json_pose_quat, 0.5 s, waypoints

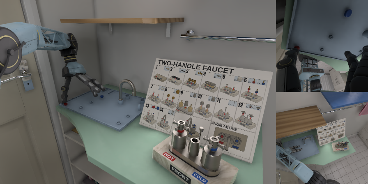R 693 336 882, -12 -34 -93, 50 -83 24, 152, tips 0 -90 176, 30 124 157, 0 88 178, -30 122 159. Camera 249 -393 1250, 72 56 -40, 61 -79 -1
{"arm": {"position": [0.693, 0.336, 0.882], "rotation": [0.151, 0.951, 0.249, -0.102], "gripper": 0.152, "thumb": [0.000, -0.090, 0.176], "index": [0.030, 0.124, 0.157], "middle": [0.000, 0.088, 0.178], "ring": [-0.030, 0.122, 0.159]}}

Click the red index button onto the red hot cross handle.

{"arm": {"position": [0.697, 0.332, 0.878], "rotation": [0.150, 0.951, 0.249, -0.102], "index": [0.030, 0.124, 0.158], "ring": [-0.030, 0.126, 0.156]}}
